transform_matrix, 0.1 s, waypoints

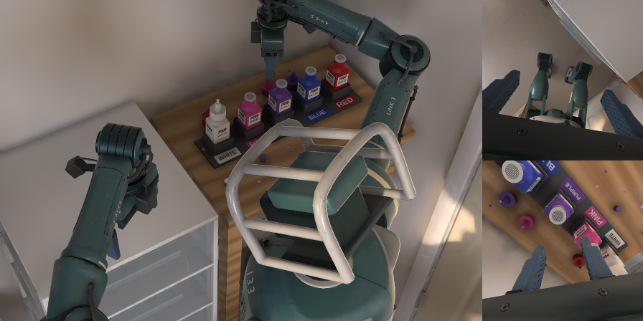R 354 -516 173, -1 0 -100, -46 89 0, 47. L 347 58 274, 0 0 -100, 0 -100 0, 110. Base. Camera -120 653 1336, 27 -59 -77, -89 -45 3
right matrix: -0.890 -0.455 -0.006 0.354 -0.455 0.890 0.000 -0.516 0.005 0.003 -1.000 0.173; gripper: 0.047
left matrix: 1.000 0.000 0.000 0.347 0.000 -1.000 -0.001 0.058 0.000 0.001 -1.000 0.274; gripper: 0.110
base: 0.000 0.000 0.000

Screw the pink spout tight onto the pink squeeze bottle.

right matrix: -0.278 -0.960 -0.009 0.379 -0.960 0.279 -0.012 -0.589 0.014 0.005 -1.000 0.116
left matrix: 1.000 0.000 0.000 0.348 0.000 -1.000 0.000 0.058 0.000 0.000 -1.000 0.274
